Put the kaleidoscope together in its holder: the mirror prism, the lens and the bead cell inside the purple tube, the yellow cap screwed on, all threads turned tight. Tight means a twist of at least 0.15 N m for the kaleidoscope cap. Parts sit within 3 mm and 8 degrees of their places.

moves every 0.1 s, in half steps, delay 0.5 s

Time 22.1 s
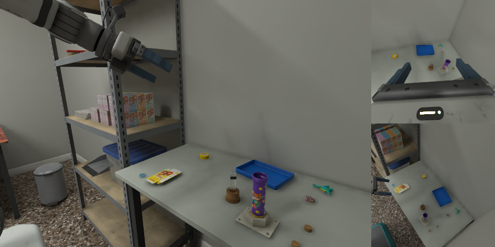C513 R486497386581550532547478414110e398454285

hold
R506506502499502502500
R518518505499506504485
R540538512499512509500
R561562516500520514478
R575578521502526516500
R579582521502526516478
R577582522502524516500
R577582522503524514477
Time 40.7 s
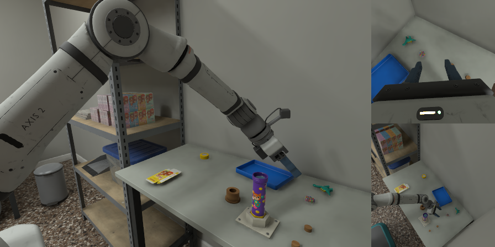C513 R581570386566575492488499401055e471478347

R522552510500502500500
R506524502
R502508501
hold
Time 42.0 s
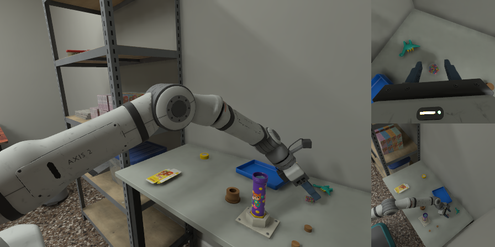C513 R603596395566574487481500402049e492515359

hold
hold
R500500500
hold
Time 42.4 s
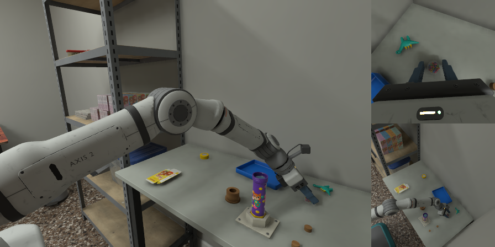C513 R603600396566574487481500402043e492517359

hold
hold
hold
R500484500501500498500
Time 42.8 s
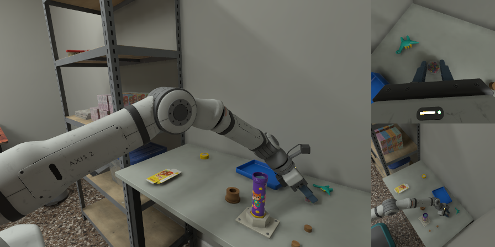C513 R603600395566574487481500402031e492516359

R497462498501498498500
R486430493502496497500
R471408486503494495500
R452400478501494496500
R438406471499494497500
R427418469500492500500
R419428463500492500500
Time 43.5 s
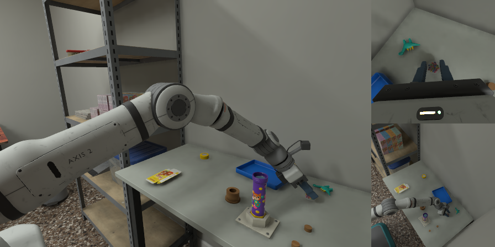C513 R602595395567574488482501402031e491514359

R414436460499492502500
R409444459499492502500
R406452457499492502500
R402460457499492502500
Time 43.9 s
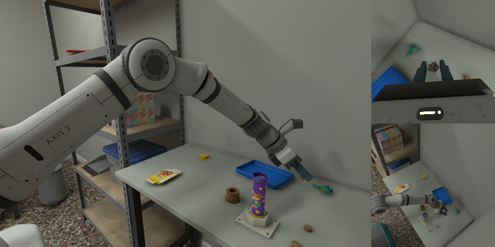C513 R592575391569572492487502401031e482493353

R400474455499492504500
R406488457498492506500
R436508470498494506500
R468520486
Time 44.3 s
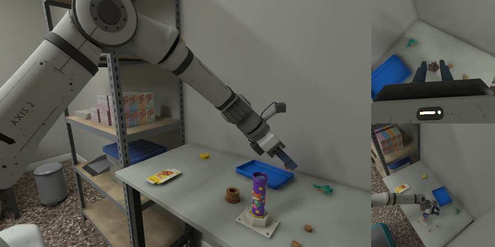C513 R574562383570572496493502400031e467474344

R492520497
R498510499499500502500
hold
hold
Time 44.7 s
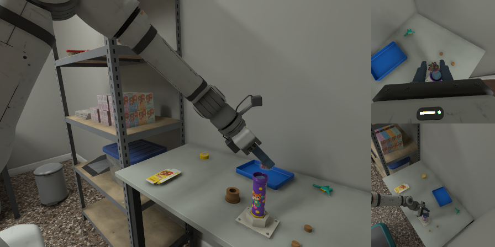C513 R554557374568573500499501400031e451461335

R501506503
R501512503498500499500
R501516503
R502516501500500500510
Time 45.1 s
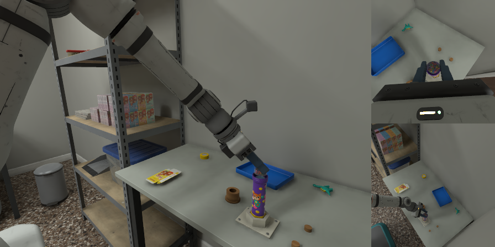C513 R551561373567574500499501400031e450460334

R500510500
hold
hold
hold
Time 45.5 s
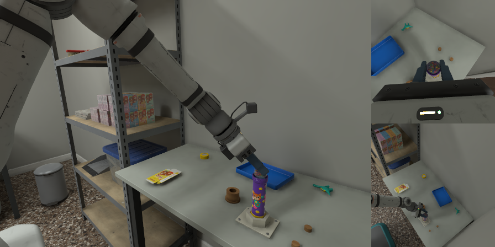C513 R552562373567574500499500400031e450461335

hold
R498476511500498500500
R494456527501494498505
R485458562501486498500
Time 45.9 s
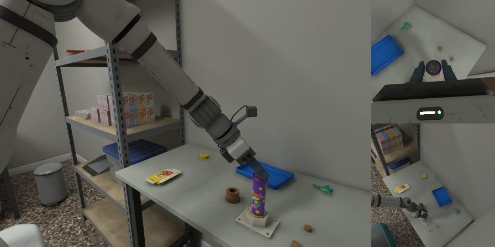C513 R552564373567574500499500400041e451461336

R476480594498480499510
R473498614497476501500
R472508615499476502506
R473514614499476502500
R473518614499478502505
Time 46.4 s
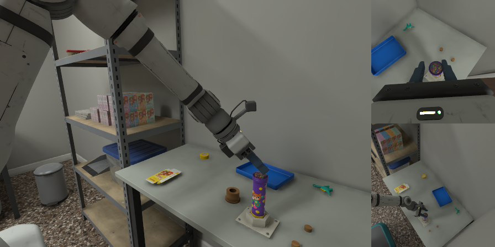C513 R551560376567574501501501400041e449460335

R471522613498478503500
R472522611498478503505
R472524611499478502500
R471526613502478501505
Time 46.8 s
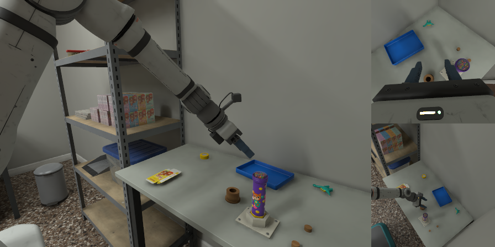C513 R546558397566574511517499401055e448462342

R470528610502478501500
R472528608500480500500
R473530609500480500500
R472534611502480501500
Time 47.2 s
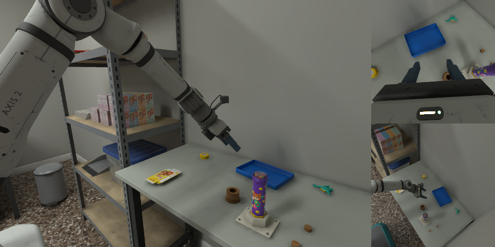C513 R541562421562576520532498405065e451467352

R472536608502480501500
R473536607503482499500
R473540607504482498500
R474544605504482498500
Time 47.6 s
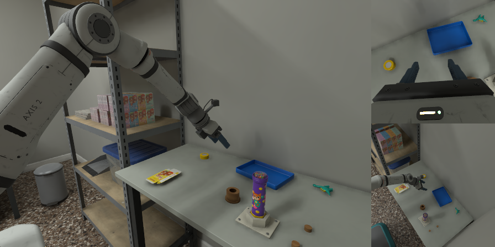C513 R535568444558576529546498411070e452475364

R474552601504482498500
R477556590503484499500
R484554561503490499500
R493542532
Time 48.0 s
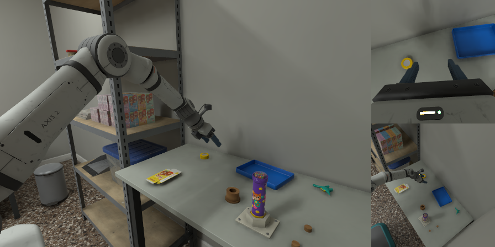C513 R529575467554576537558499418070e454487376

R498522511
R498506503500498500500
hold
hold
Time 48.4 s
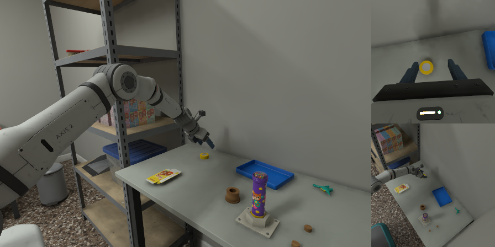C513 R524586488549575544567499426070e454503388

R500524500502500501493
R499546502503500499488
R500550500
R500532500
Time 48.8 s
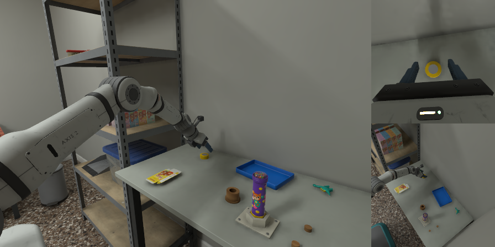C513 R523592493549575546569500427070e455509391

R500514500
hold
hold
R498500499500500500482
